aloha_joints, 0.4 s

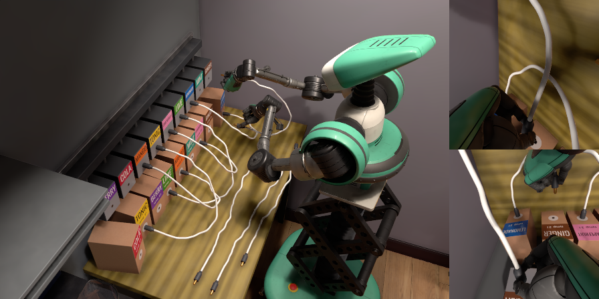R joints 62 18 -46 93 10 -101 -108, 637 -160 308, 85 -51 -13, -4 19 -98, 3, tips 15 35 124, 17 62 126, 7 45 63, -10 43 55, -22 42 50. L joints 54 -1 -70 81 10 -77 -31, 532 -112 112, 65 47 -59, -22 87 45, 4, tips 16 -34 124, 15 -59 126, 7 -45 62, -10 -43 56, -22 -42 51. Torso joints 274. Base. Camera -153 1120 1264, 39 -62 -68, -85 -53 0
[0.950, -0.024, -1.220, 1.407, 0.175, -1.339, -0.541, 0.04, 0.016, -0.034, 0.124, 0.015, -0.059, 0.126, 0.007, -0.045, 0.062, -0.010, -0.043, 0.056, -0.022, -0.042, 0.051, 1.083, 0.313, -0.808, 1.620, 0.167, -1.767, -1.883, 0.03, 0.015, 0.035, 0.124, 0.017, 0.062, 0.126, 0.007, 0.045, 0.063, -0.010, 0.043, 0.055, -0.022, 0.042, 0.050, 0.274, 0.000, 0.000, 0.000]

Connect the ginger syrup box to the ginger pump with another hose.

[1.134, -0.054, -1.311, 1.037, 0.412, -1.040, -0.642, 0.00, 0.019, -0.060, 0.113, 0.020, -0.031, 0.114, 0.007, -0.045, 0.062, -0.010, -0.043, 0.056, -0.022, -0.042, 0.051, 1.128, 0.212, -0.848, 1.398, 0.142, -1.637, -1.881, 0.00, 0.020, 0.060, 0.114, 0.021, 0.034, 0.114, 0.007, 0.045, 0.063, -0.011, 0.043, 0.056, -0.022, 0.042, 0.051, 0.275, 0.000, 0.000, 0.000]
